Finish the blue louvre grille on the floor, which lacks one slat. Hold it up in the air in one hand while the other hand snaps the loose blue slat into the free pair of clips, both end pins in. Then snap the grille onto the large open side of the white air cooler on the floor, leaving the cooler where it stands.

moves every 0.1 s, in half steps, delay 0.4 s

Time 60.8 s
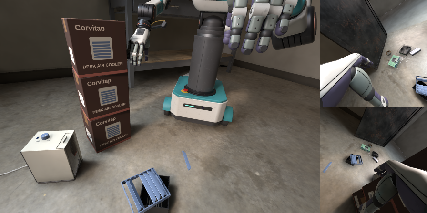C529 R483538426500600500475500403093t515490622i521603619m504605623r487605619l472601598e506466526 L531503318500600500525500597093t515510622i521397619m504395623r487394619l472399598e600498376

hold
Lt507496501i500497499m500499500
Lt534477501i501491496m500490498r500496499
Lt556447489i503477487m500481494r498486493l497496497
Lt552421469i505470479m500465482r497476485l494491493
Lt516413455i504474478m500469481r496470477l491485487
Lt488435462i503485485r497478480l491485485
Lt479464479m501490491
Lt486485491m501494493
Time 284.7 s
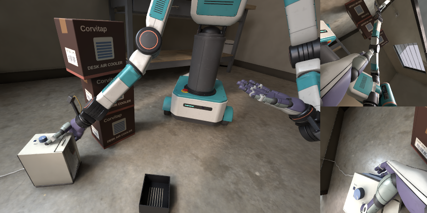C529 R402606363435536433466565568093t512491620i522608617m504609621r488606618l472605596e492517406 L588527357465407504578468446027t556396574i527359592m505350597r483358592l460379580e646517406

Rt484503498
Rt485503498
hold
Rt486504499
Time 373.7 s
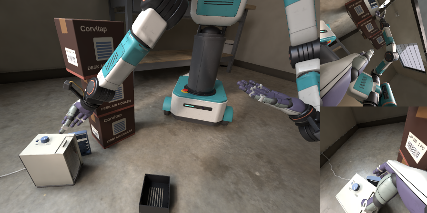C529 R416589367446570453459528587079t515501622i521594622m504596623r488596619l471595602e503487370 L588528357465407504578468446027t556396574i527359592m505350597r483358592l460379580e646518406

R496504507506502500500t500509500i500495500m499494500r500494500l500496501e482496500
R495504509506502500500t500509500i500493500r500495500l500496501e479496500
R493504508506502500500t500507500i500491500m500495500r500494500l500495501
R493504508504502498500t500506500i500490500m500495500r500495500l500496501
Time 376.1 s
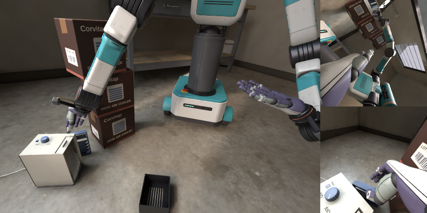C529 R412599378464591479455503589029t515525621i521570623m504570622r488571619l473572608e484488376 L588528357465407504578468446027t556396574i527359592m505350597r483358592l460379580e646517406

R500506500500494500500t500499500i500501500r500501500l500501500
R502512501498486499500
R502516501498484499500
R502516501498488499500
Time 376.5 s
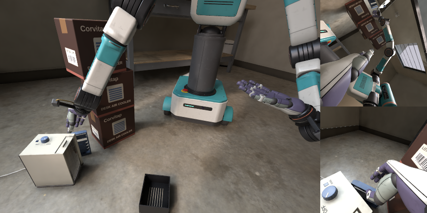C529 R412600379465592481454501589030t515525621i521570623m504570623r488571619l473572608e483488376 L588528357465407504578468446027t556396574i527359592m505350597r483358592l460379580e646517406

R500520503494496498500
R497522500488504495500
R499520502491506498500
R500516500496504502500
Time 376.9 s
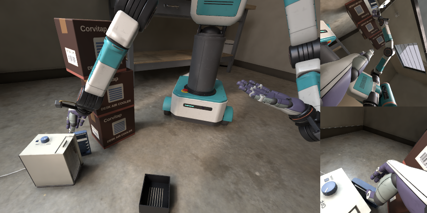C529 R412602379467592477447502585031t515524621i521571623m504570623r488572619l472573608e485491377 L588528357465407504578468446027t556396574i527359592m505350597r483358592l460379580e646517406

R500514500497502503500e509522514
R499512502499502504500e511524515
R500510500501508508500e514528520
R499508502502516515500t500501500i500499500m500499500r500498500e512536529
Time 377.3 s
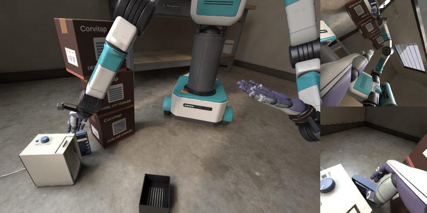C529 R412607379469591473448508585031t515524621i521571623m504570623r488572619l472573608e483494381 L588528357465407504578468446027t556396574i527359592m505350597r483358592l460379580e646517406

R502508501504518517500t500503500m499500500l500498500e505540539
R503508500502516515500t501510498i500495499m500498499e496540547
R503508500498508511500t500499500i500501500m500501500e497528537
R503506500t501505499i500497500m500498500r500498500l500498500e504516517
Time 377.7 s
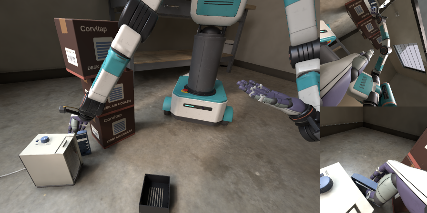C529 R412610379464589473451506587031t515524621i521571623m504570623r488572619l472573608e485499384 L588528357465407504578468446027t556396574i527359592m505350597r483358592l460379580e646518406

R501504498496498505500t500497502i500502501m500501501r500499500l500499500e506508505
R501504498495496503500t500501501i500498500m500497500r500496500l500497500e505506504
R497502500497498503500t500501501i500496500m500496500r500496500l500496500
R496500502497498503500
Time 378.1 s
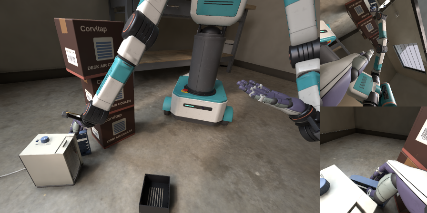C529 R412612379452585479460500592023t515530621i521568622m504569622r488570619l472571608e485507393 L588528357465407504578468446027t556396574i527359592m505350597r483358592l460379580e646517406

Rt500503499i500498500m500501500
Rt501511497i500495499m500498500
Rt499500500i500499500m500501500
Rt500504499i500497500m500498500r500497500l500497500
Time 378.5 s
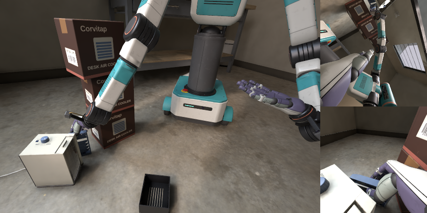C529 R412612379450583476459502591023t515529622i521567623m504567622r488566619l472568608e486508395 L588528357465407504578468446027t556396574i527359592m505350597r483358592l460379580e646517406

Rt499496501i500501500r500499500l500498500
Rt500500501i500499500m500496500r500497500l500498500
Rt500498501m500501500
Rt501507498i500494499m500499500r500499500
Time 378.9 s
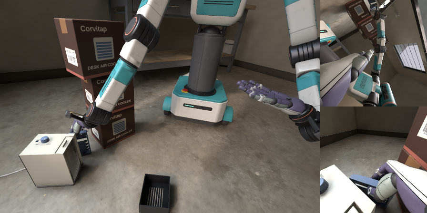C529 R411613379450583475458502591013t516536620i521562623m504565622r488565619l472566608e486508395 L588528357465407504578468446027t556396574i527359592m505350597r483358592l460379580e646517406

Rt500500501i500499500
Rt500501501i500499500m500496501r500498500l500498500
Rt499501501i500497499m500496500r500495500l500495500
Rt500504500i500495499m500495500l500495500
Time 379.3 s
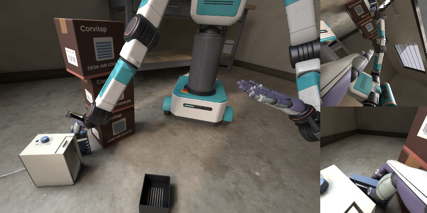C529 R412613379450583475458502591014t515534622i521562623m504564623r488562619l472564608e486508395 L588528357465407504578468446027t556396574i527359592m505350597r483358592l460379580e646517406

Rt500505500i500497499m500494500r500495500l500494499
Rt500499500i500506501r500495500l500494499
Rt500507497i499500500m500499499r500498500l500498500
Rt501516493i499494498m501497497
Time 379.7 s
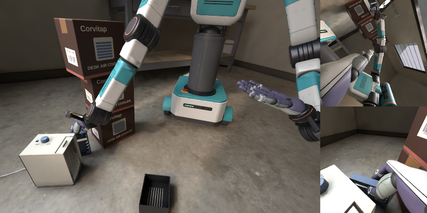C529 R412613379450583475458502591010t515536622i521559622m504561623r488560619l472562608e486508395 L588528357465407504578468446027t556396574i527359592m505350597r483358592l460379580e646517406

Rt502523489i499488496m501495496l501501500
Rt502520491m501493497
Rt502518492
R500498500i500492498
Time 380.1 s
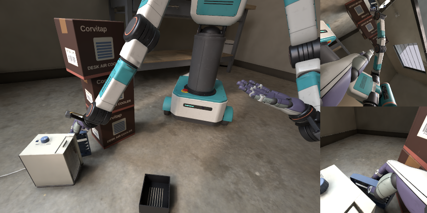C529 R412613379450583475458502591007t515537622i521560622m504558624r488554619l472555607e486508395 L588528357465407504578468446027t556396574i527359592m505350597r483358592l460379580e646517406

Rm500492497
hold
hold
hold
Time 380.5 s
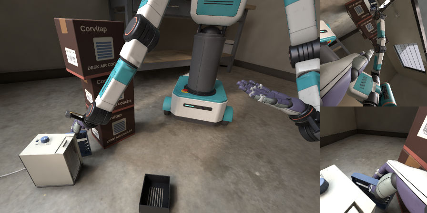C529 R411613379450583475458502591002t515540621i521556621m504559623r488555619l473556607e486508395 L588528357465407504578468446027t556396574i527359592m505350597r483358592l460379580e646517406

R497492500498502499500
R494486500496504499500
R493484499493506499500
R493488499493508499500
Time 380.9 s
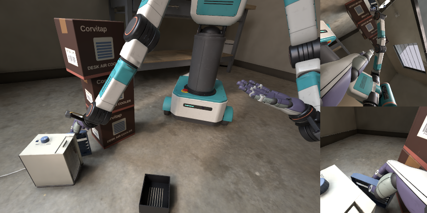C529 R411612379450583475458502591002t515540621i521556621m504559623r488555619l473556607e486508394 L588528357465407504578468446027t556396574i527359592m505350597r483358592l460379580e646517406

R493490499493510499500
R493490499492510501500
R494492500492510501500
R493494502493510499500
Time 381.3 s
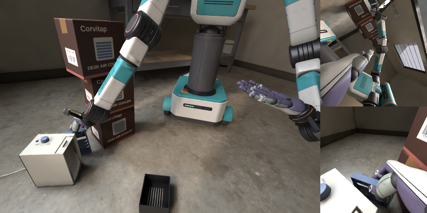C529 R410610379450582473461506592002t515540621i521556621m504559623r488555619l473556607e488505390 L588528357465407504578468446027t556396574i527359592m505350597r483358592l460379580e646517406

R492496501491510498500
R493500502491510498500
R493502502493508499500
R493502502494508498500
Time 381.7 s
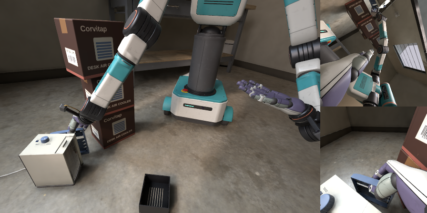C529 R409609379448581472467511594002t515540621i521556621m504559623r488555619l473556607e487504389 L588528357465407504578468446027t556396574i527359592m505350597r483358592l460379580e646517406

R495502503491510498500
R496502502491510498500
R495504503491508498500
R495504503490508499500
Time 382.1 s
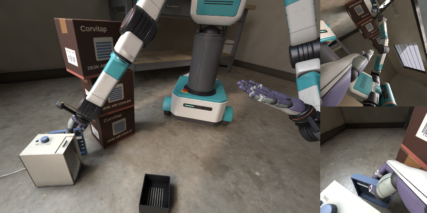C529 R407609379447580471474517595002t515540621i521556621m504559623r488555619l473556607e484503389 L588528357465407504578468446027t556396574i527359592m505350597r483358592l460379580e646517406

R496506505490506499500
R497506503491506498500
hold
Rt504518492m500492496
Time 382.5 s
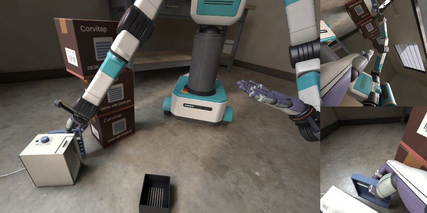C529 R406609380446579470481523595002t515540621i521556621m504559623r488555619l473556607e481503390 L588528357465407504578468446027t556396574i527359592m505350597r483358592l460379580e646517406

hold
hold
R500500500496500502500
hold
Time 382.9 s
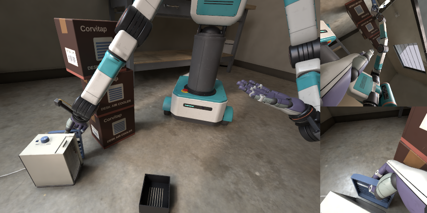C529 R405611380446578468486529595002t515540621i521556621m504559623r488555619l473556607e480503391 L588528357465407504578468446027t556396574i527359592m505350597r483358592l460379580e646517406

R500502497495502503500
R500502497495502503500
R501502498495500503500
R500500500495500503500
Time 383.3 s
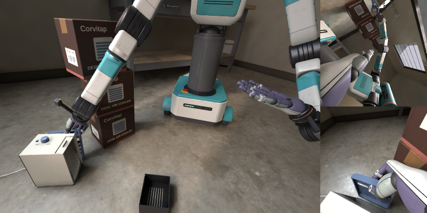C529 R405611380445577467486530594002t515540621i521556621m503558622r488555619l473556607e480503391 L588528357465407504578468446027t556396574i527359592m505350597r483358592l460379580e646517406

R500500500
R500500500
hold
hold
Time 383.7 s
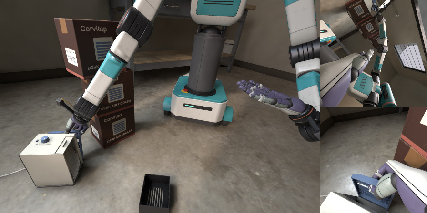C529 R405611380443574465486533593002t515540621i521556621m503558622r488555619l473556607e481504392 L588528357465407504578468446027t556396574i527359592m505350597r483358592l460379580e646517406

hold
R502500501497500503500
R502500501498498506500
R503500500
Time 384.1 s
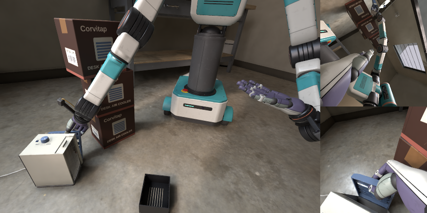C529 R405611380443573464486534593002t515540621i521556621m503558622r488555619l473556607e481504392 L588528357465407504578468446027t556396574i527359592m505350597r483358592l460379580e646517406

hold
R500500497
R500500494
R500500494497500500500
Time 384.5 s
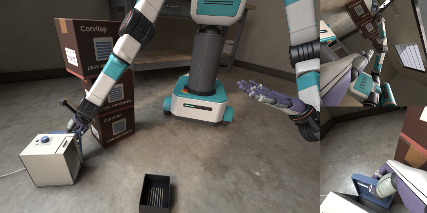C529 R405612380441572463484535592002t515540621i521556621m503558622r488555619l473556607e483505392 L588528357465407504578468446027t556396574i527359592m505350597r483358592l460379580e646517406

R501500493
R501502496
R500502494497500500500
Rt503517492m501492496
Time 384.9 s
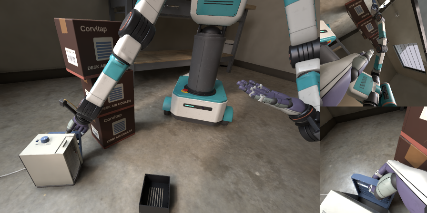C529 R405612379441572462484535592002t515540621i521556621m503558622r488555619l473556607e482505393 L588528357465407504578468446027t556396574i527359592m505350597r483358592l460379580e646517406

R501500496
R500502497
R501502498
R501502498
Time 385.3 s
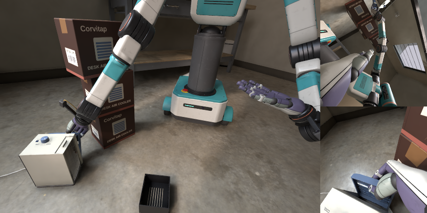C529 R406612377441571461484537591002t515540621i521556621m503558622r488555619l473556607e482506394 L588528357465407504578468446027t556396574i527359592m505350597r483358592l460379580e646517406

hold
hold
hold
hold
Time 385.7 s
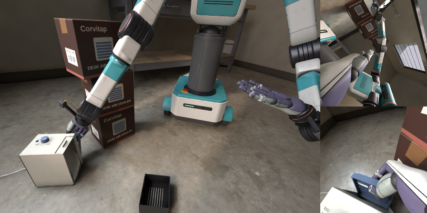C529 R406613377441571461484537592002t515540621i521556621m503558622r488555619l473556607e481507395 L588528357465407504578468446027t556396574i527359592m505350597r483358592l460379580e646517406

Rt501509497i500496499m501496498
R500500500498500499500t500499500i500501500m500500501
R500500500496504499500m500501500r500501500l500501500
R500500497493506499500
R500500497493508499500t500500499i500501500m500501499r500502500l500502500
R501500496492510501500t500501500i499500500m500500499r500501500l500501500
R501500496490510499500t500498500i500504501m500503500r500504500l500503500
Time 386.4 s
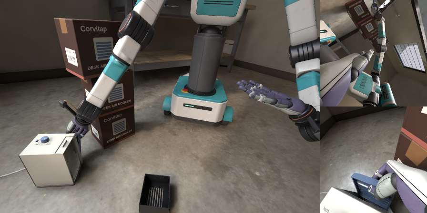C529 R406613377441571461485538591004t515538621i521556621m504559623r488555619l473556607e481507395 L588528357465407504578468446027t556396574i527359592m505350597r483358592l460379580e646517406

R500502497491510498500i500503501m500502500r500502500
R500502497490510499500t500495500i500508502m500506500r500506500l500506500
R499500502492512501500t500498500i500505501m500501500r500504500l500503500
R500498503492512501500t500495500i500508501m500504500r500506500l500506501
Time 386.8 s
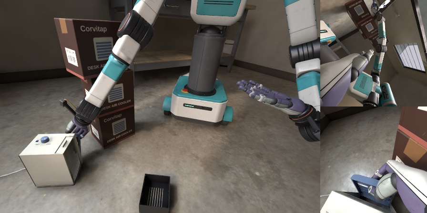C529 R406613377438568461491543590006t515538621i521557622m503560622r488556619l473558607e481506395 L588528357465407504578468446027t556396574i527359592m505350597r483358592l460379580e646517406

R499498504492512501500t500497500i500502500m500501500l500503501
R500498503490512502500t500494501i500503500m501505501r500506500l500506500
R500498503490512502500t500498501i500499500m501502501r500502500l500502500
R502498501493510502500t500495501i500503500m500505501r500504500l500505500
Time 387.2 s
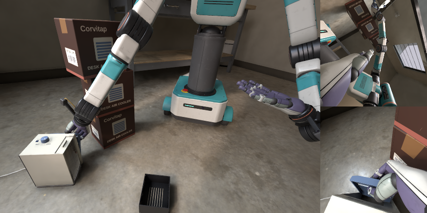C529 R405613377435566462498549587015t515534621i521564623m503564622r488562619l472563607e480506395 L588528357465407504578468446027t556396574i527359592m505350597r483358592l460379580e646517406

R500496503494510500500t500498500i500501500m500502500r500501500l500502500
R500496503494508500500t500495500i500504500m500505500r500504500l500505500
R500498500493508502500t500499500i500500499m500500499r500500499l500501500
R500500500493508502500t500497500i500503500m500503500r500503500l500503500
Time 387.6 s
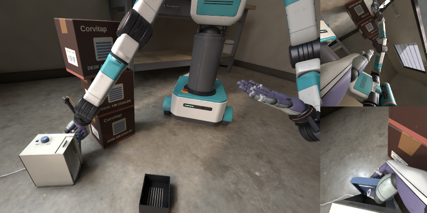C529 R405612377431562464506555583024t515529622i521567623m504569623r488567620l472569608e481505394 L588528357465407504578468446027t556396574i527359592m505350597r483358592l460379580e646517406

R499498502493508502500t500499500i500501500m500501500r500501500l500501500
R499496502496508502500t500496500i500505500m500505500r500505500l500504499
R500496500496506502500t500498500i500501500m500501500r500502500l500501500
R500498500493506502500t500495500i500504500m500504500r500504500l500504499
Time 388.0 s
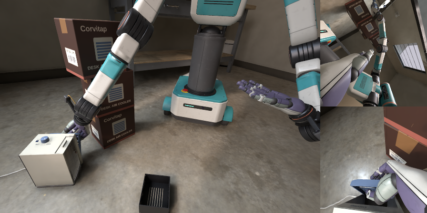C529 R405612378428560465510559580030t515526622i521569623m504571623r488569619l472572608e481505393 L588528357465407504578468446027t556396574i527359592m505350597r483358592l460379580e646517406

R500498500493506502500t500498500i500501500m500501500r500501500l500501500
R499496502496506502500t500495500i500505500m500505500r500504500l500504499
R500496500496508502500t500499500i500501500m500501500r500501500l500501500
R500496500493508502500t500496500i500504500m500504500r500504500l500504499
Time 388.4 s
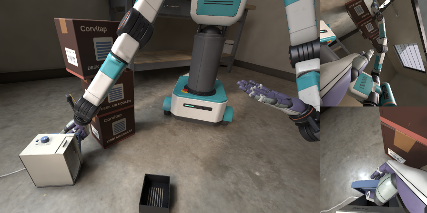C529 R405611378425557467514563577036t515522622i521573623m504575623r487573619l472575607e481505392 L588528357465407504578468446027t556396574i527359592m505350597r483358592l460379580e646517406

R500496500490510502500t500499500i500501500m500501500r500502500l501501500
R498496499490510502500t500495500i500505500m500505500r500505500l500504499
R498496499492510501500t501499500i500501500m500501500r500501500l500501500
R497496497492510501500t501496500i500504500m500504500r500504500l500504499
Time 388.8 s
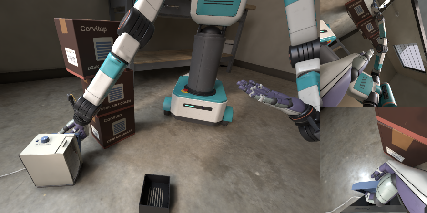C529 R405611378423555469517566574043t515519622i521576623m504578623r487576619l472578607e482504392 L588528357465407504578468446027t556396574i527359592m505350597r483358592l460379580e646517406

R498496496490510502500t500498500i500502500m500501500r500502500l500502500
R498496496492510503500t500495500i500505500m500505500r500505500l500505499
R498496496493508502500t500493500i500507500m500507500r500507500l500506498
R498496499494506500500t500490500i500510499m500510500r500510500l500510496
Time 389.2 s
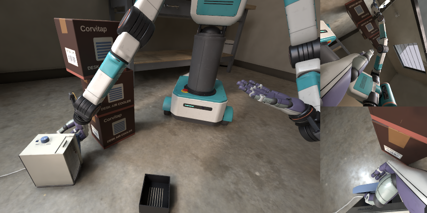C529 R404610378420552471522571567049t515516622i521579623m504581623r487580619l472582606e482504391 L588528357465407504578468446027t556396574i527359592m505350597r483358592l460379580e646517406

Rt500490500i500509499m500509500r500509500l500511496
Rm500505500r500506500l500509496
R502500501m500501500l500503499
Rl500498501
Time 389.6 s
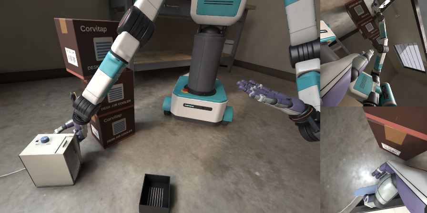C529 R404609377417549473525575561065t515509622i521588623m504589623r487588619l472589604e482503390 L588528357465407504578468446027t556396574i527359592m505350597r483358592l460379580e646517406

Rl500496502
hold
hold
hold
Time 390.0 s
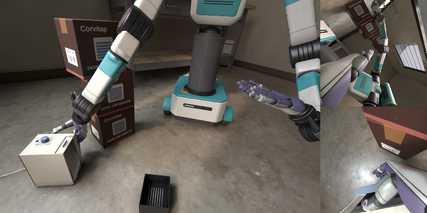C529 R404609377417549473525575561076t515502622i521593622m504594623r487593619l472597601e482503390 L588528357465407504578468446027t556396574i527359592m505350597r483358592l460379580e646517406

hold
R498498499497502500500
R500498497494504500500
R500496497494506500500
R500496497494506500500t500499500i500502500m500502500r500502500l499501500
R500496497494506500500
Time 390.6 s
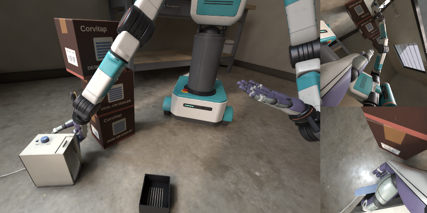C529 R404609377417549473525575561077t515502622i521593622m504593623r487593619l472593603e482503390 L588528357465407504578468446027t556396574i527359592m505350597r483358592l460379580e646517406

R500496497494506500500
R500498497494506500500t500499500l500501500
R500498497494506500500
R498496499494506500500
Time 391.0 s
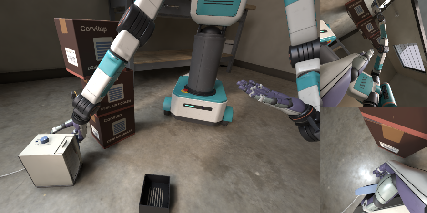C529 R404609377416548475527578557077t515501622i521593622m504594623r487594619l472594602e482502389 L588528357465407504578468446027t556396574i527359592m505350597r483358592l460379580e646517406

R500496497494506500500
R500498497496504502500
R500498497495504503500
R500496497492502503500
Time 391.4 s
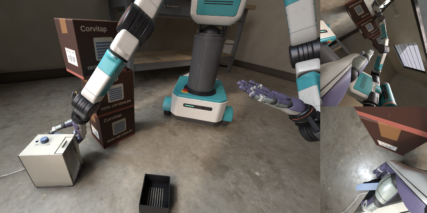C529 R404608376415547477530580552080t515500622i522595622m504595623r487595619l472595602e482502389 L588528357465407504578468446027t556396574i527359592m505350597r483358592l460379580e646517406

R500496497492500503500
hold
hold
hold
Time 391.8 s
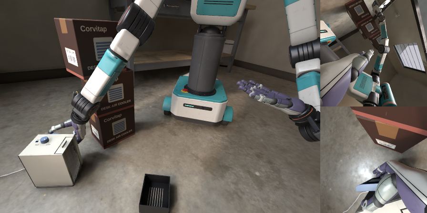C529 R404608376413545478530582548080t515500622i522595622m504595623r487595619l472595602e482502389 L588528357465407504578468446027t556396574i527359592m505350597r483358592l460379580e646517406

hold
hold
R501500498
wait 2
Rl500499500
